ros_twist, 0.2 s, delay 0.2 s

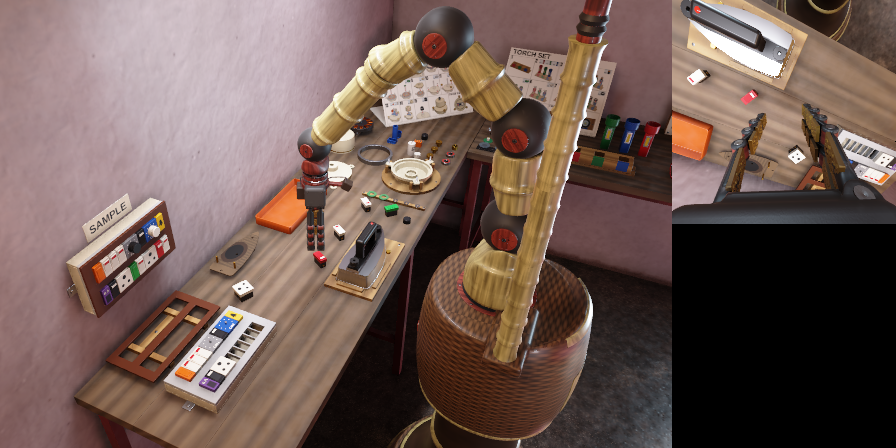R 517 -12 185, 1 1 -100, -45 90 1, 58. Base. Camera -47 1026 1122, 35 -72 -61, -90 -44 0

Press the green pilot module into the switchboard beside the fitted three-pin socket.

twist: {linear: {x: -0.037, y: -0.295, z: -0.001}, angular: {x: 0.02, y: -0.03, z: -0.82}}
gripper: {position: 0.058}
cmd_vel: {linear: {x: 0.000, y: 0.000}, angular: {z: 0.00}}
